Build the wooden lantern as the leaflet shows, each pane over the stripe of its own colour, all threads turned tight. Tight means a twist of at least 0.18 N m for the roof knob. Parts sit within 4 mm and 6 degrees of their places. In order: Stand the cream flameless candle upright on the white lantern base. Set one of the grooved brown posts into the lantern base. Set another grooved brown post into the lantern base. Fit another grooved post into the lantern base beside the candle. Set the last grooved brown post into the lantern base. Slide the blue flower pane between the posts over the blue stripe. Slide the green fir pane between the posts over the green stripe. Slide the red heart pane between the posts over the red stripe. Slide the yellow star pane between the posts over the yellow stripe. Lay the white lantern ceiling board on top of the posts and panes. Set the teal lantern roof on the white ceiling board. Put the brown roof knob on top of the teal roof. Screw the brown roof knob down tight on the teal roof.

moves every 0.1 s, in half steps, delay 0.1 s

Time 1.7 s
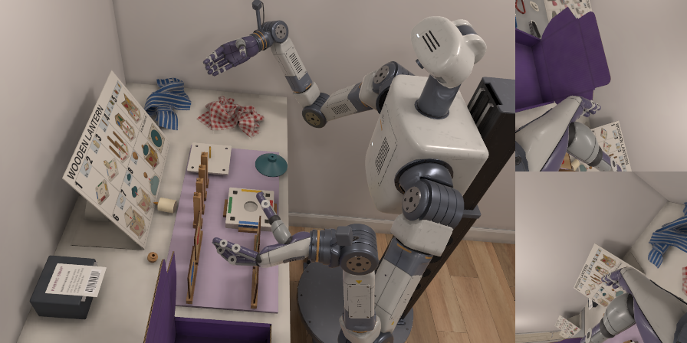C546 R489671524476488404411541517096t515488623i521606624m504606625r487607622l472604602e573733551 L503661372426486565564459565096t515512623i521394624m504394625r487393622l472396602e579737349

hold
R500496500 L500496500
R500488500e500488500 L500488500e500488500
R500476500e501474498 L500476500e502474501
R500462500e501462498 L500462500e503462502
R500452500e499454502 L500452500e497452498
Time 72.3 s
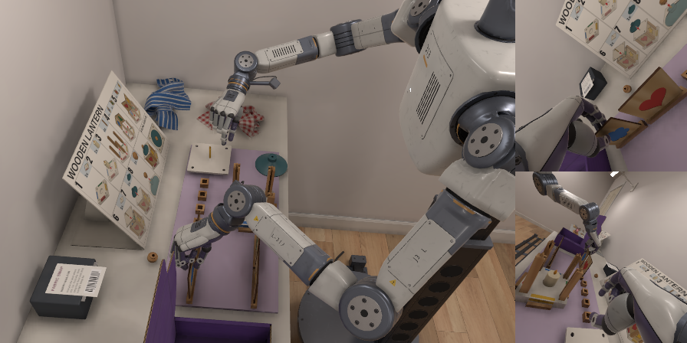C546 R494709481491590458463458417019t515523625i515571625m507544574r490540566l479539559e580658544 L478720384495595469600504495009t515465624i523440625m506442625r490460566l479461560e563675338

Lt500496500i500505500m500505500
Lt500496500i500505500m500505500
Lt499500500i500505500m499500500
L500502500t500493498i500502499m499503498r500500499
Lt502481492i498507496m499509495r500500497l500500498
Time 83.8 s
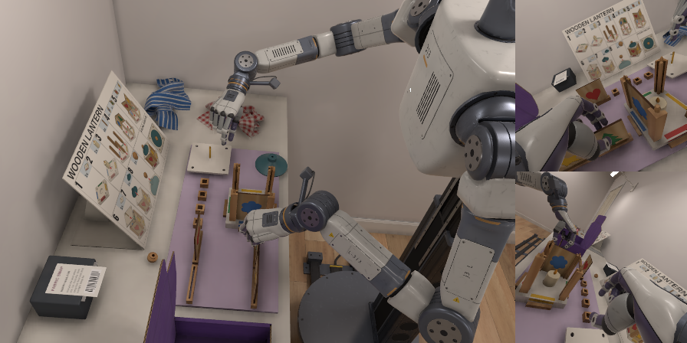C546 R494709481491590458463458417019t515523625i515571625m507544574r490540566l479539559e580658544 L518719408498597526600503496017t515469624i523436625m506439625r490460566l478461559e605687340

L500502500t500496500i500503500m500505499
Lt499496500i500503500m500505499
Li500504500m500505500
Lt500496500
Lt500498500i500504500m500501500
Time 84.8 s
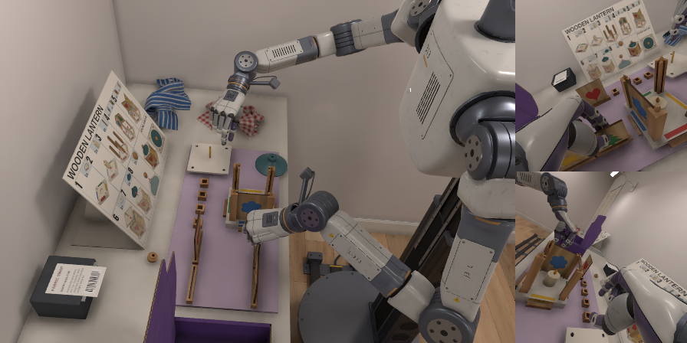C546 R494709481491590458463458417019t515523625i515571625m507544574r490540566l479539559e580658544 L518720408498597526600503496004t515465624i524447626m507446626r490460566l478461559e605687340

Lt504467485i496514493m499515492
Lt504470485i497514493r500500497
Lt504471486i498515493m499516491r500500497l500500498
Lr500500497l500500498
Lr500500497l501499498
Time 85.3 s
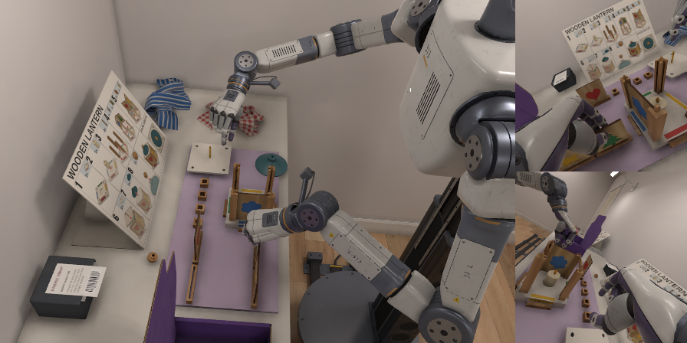C546 R494709481491590458463458417019t515523625i515571625m507544574r490540566l479539559e580658544 L518720408498597526600503496000t515460624i523448625m504448625r490460562l479461556e605687340

Lr500500497l501499498
hold
Li496514493r500499498l501502501
hold
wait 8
L500482500
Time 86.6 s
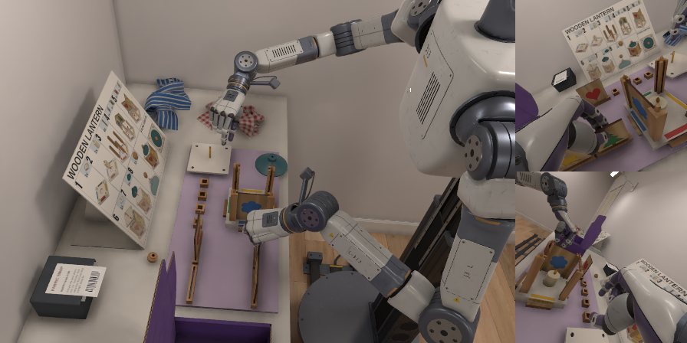C546 R494709481491590458463458417019t515523625i515571625m507544574r490540566l479539559e580658544 L518720408498597526600503496000t515461624i524448625m506448625r491459558l480462554e605687340

L500460500
L499436502
L499420502
L496400509
L493386517e433502526
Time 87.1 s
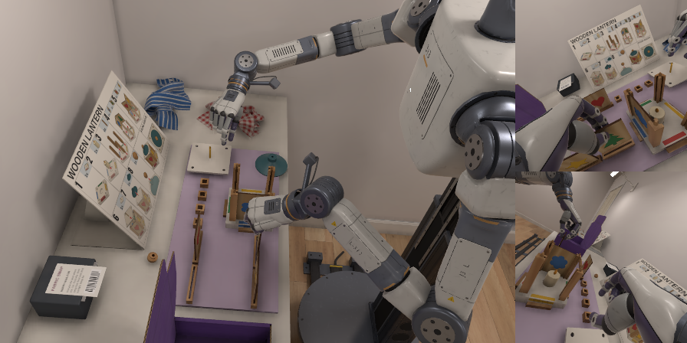C546 R494709481491590458463458417019t515523625i515571625m507544574r490540566l479539559e580658544 L517706408498597526600503496000t515461624i524448625m506448625r491459558l480462554e602687340

L487384532500500500500e413502546
L478390548
L469410571e390494586
L460430590e377474572
L454460605e373452544
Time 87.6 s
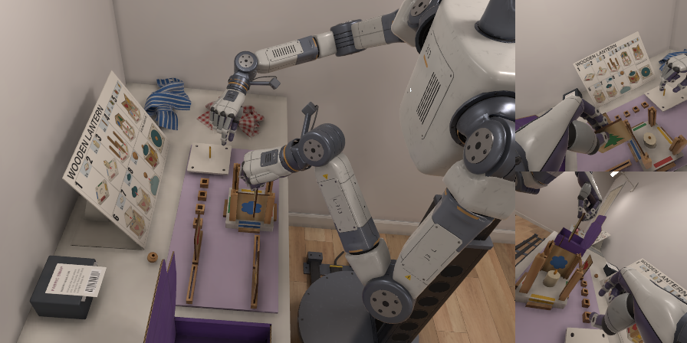C546 R494709481491590458463458417019t515523625i515571625m507544574r490540566l479539559e580658544 L512680420497597526600504496000t515461624i524448625m506448625r491459558l480462554e580687353

L452484608e378440526
L457510595e406446519
L467526577e436458514
L481536543e473480503
L493536517
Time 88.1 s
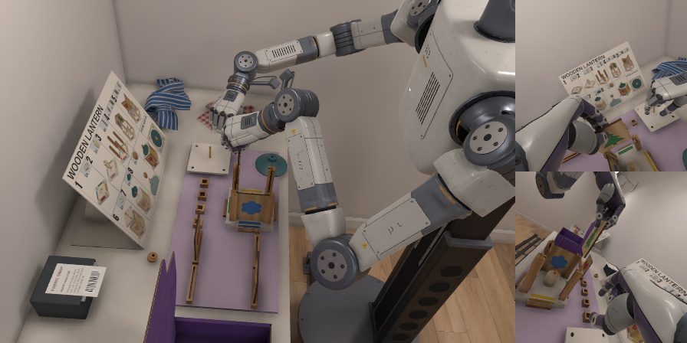C546 R494709481491590458463458417019t515523625i515571625m507544574r490540566l479539559e580658544 L502679443498597525600503496000t515461624i524448625m506448625r491459558l480462554e553675362

L500526500
hold
hold
hold
hold
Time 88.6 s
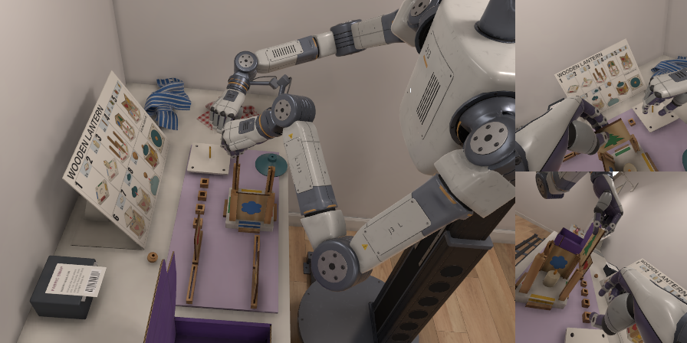C546 R494709481491590458463458417019t515523625i515571625m507544574r490540566l479539559e580658544 L501683444498597526600503496000t515461624i524448625m506448625r491459558l480462554e554675361

L500502500498500499500
L500504500496500499500
L499508502494500501500
L498510503494500501500
L499510502494498501500
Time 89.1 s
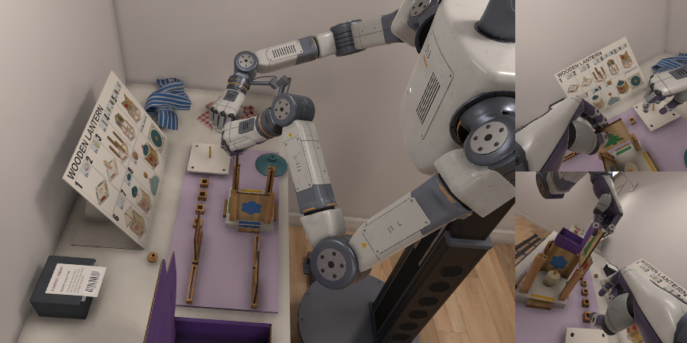C546 R494709481491590458463458417019t515523625i515571625m507544574r490540566l479539559e580658544 L501684444498597523600503496000t515461624i524448625m506448625r491459558l480462554e553675361

L500510500
L500510500
L500512500
L500512500
L500512500
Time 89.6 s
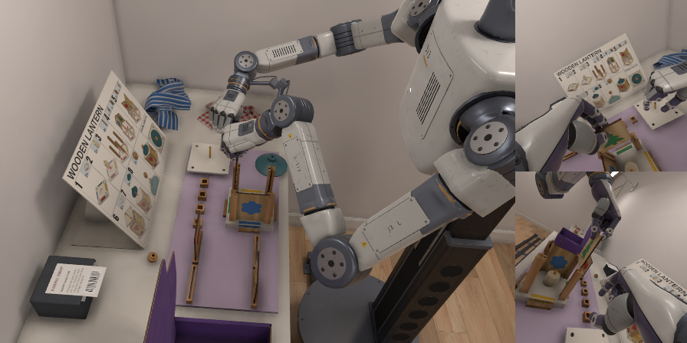C546 R494709481491590458463458417019t515523625i515571625m507544574r490540566l479539559e580658544 L501687444497598521600503497000t515461624i524448625m506448625r491459558l480462554e554676362

L500510500
hold
hold
hold
L500518500
L500540500
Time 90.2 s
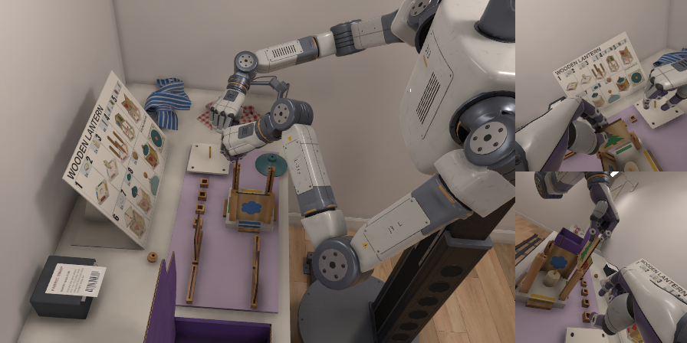C546 R494709481491590458463458417019t515523625i515571625m507544574r490540566l479539559e580658544 L501689444497598521600504497000t515461624i524448625m506448625r491459558l480462554e555676361

L500558500
L500564500
L502566501
L502566501e521510488
L500558500e515506489
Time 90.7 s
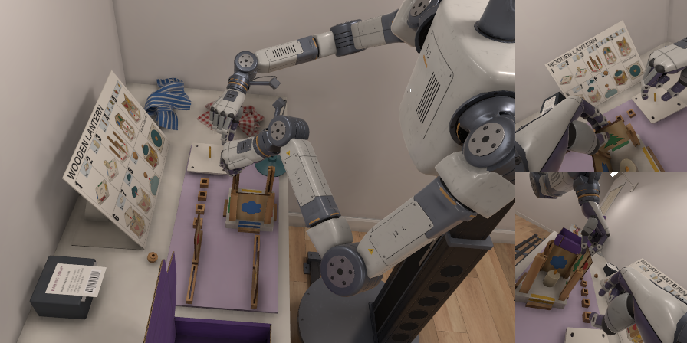C546 R494709481491590458463458417019t515523625i515571625m507544574r490540566l479539559e580658544 L501702444497598521600503497000t515461624i524448625m506448625r491459558l480462554e560679360

L501548498
L501536498
L500524500
L500512500
hold
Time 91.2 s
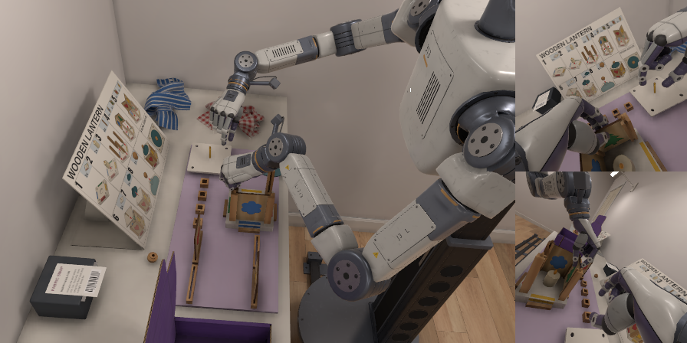C546 R494709481491590458463458417019t515523625i515571625m507544574r490540566l479539559e580658544 L501714444497598521600503497000t515461624i524448625m506448625r491459558l480462554e563681358

L500500500
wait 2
L500500500t502478490i497511495m499512493l500501500
Lt501492497i499504498m500504498l499500500
Lt500501500i500499500m499499500l500499500
Lt500503500i500497500m500497500l501500500
Lt500504500i500495500m500495500l501500500
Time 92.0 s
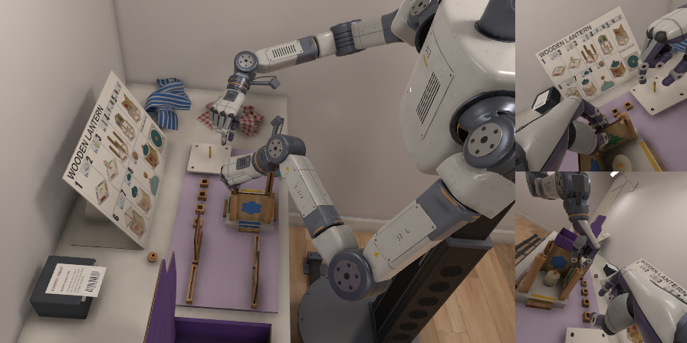C546 R494709481491590458463458417019t515523625i515571625m507544574r490540566l479539559e580658544 L501714444497598521600504497000t516462624i525447625m507447625r491459558l479462554e563681358

Lt500512500i501488501m500486500r500501503l500500502
Lt499509500i499489500m499489500r500501506l500500503
Lt499505500i499493500
Lm500499500l500500502
Lr499500502
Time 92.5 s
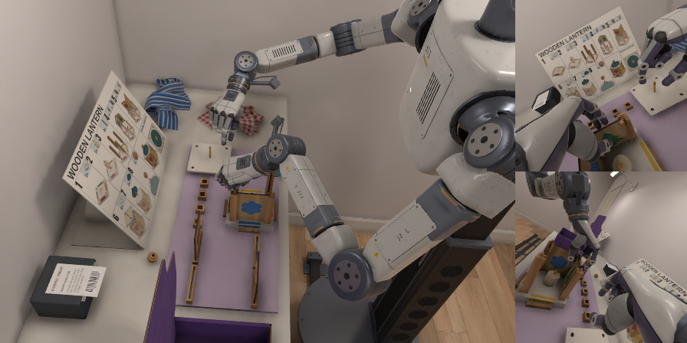C546 R494709481491590458463458417019t515523625i515571625m507544574r490540566l479539559e580658544 L501714444497598521600504497024t515473624i524434625m506434625r491460563l479462557e563681359

Ll500500501
Lr500500502l500499501
hold
Ll500499501
L500496500
L500482500
L498466499
L498450496
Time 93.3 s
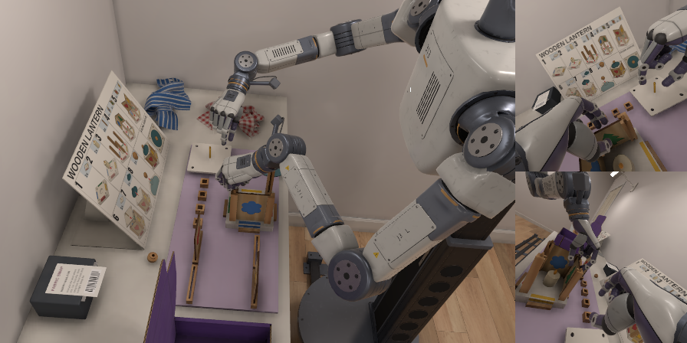C546 R494709481491590458463458417019t515523625i515571625m507544574r490540566l479539559e580658544 L501713444497598521600504497024t515473624i524434625m506434625r490460566l478461559e563681359

L492444487
L473450459502500501500e479482468
L452466429503502500500e481476440
L440484408504502498500e489474426
L434498399504502498500e497474424
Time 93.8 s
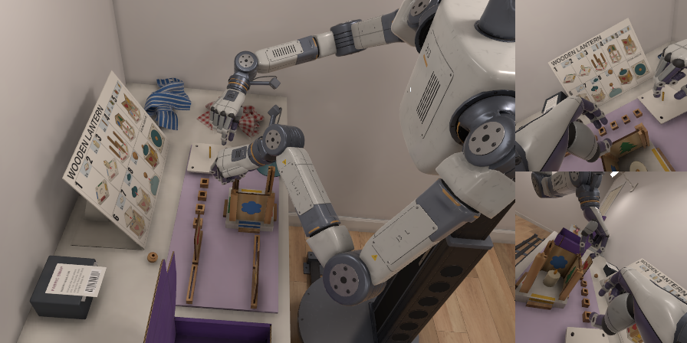C546 R495709481491590458463458417019t515523625i515571625m507544574r490540566l479539559e580658544 L496701437497597522600504497024t515473624i524434625m506434625r490460566l478461559e559677353

L434514399504500501500e505476427
L437526406504500501500
L451546424
L465562446503500500500
L483564473
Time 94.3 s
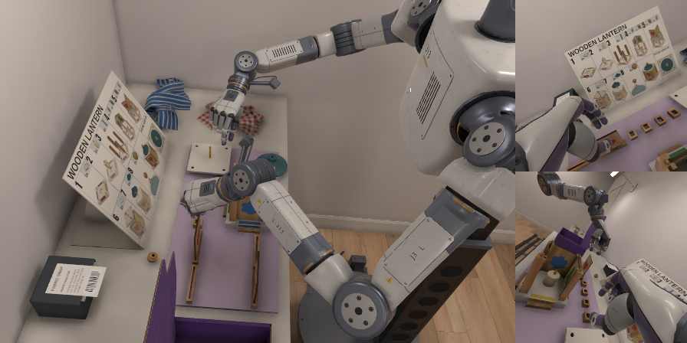C546 R494709481491590458463458417019t515523625i515571625m507544574r490540566l479539559e580658544 L481706413498597525600503496024t515473624i524434625m506434625r490460566l478461559e560672336

L493554490
L500542500
L502536501
L502520501
hold
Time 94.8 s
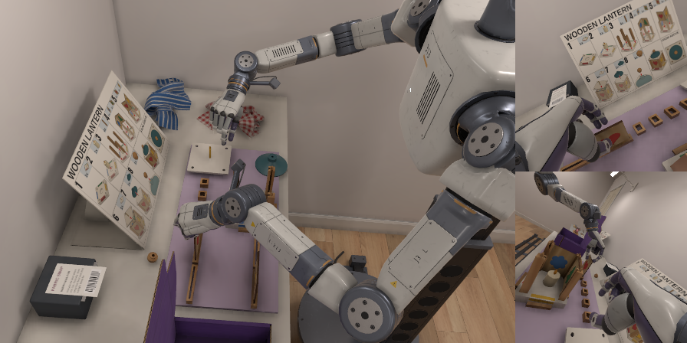C546 R494709481491590458463458417019t515523625i515571625m507544574r490540566l479539559e580658544 L479719410498596526600503496024t515473624i524434625m506434625r490460566l478461559e563674336

L500500500
hold
hold
Lt500495500i500504500m500505500
hold
Li500504500m500505500
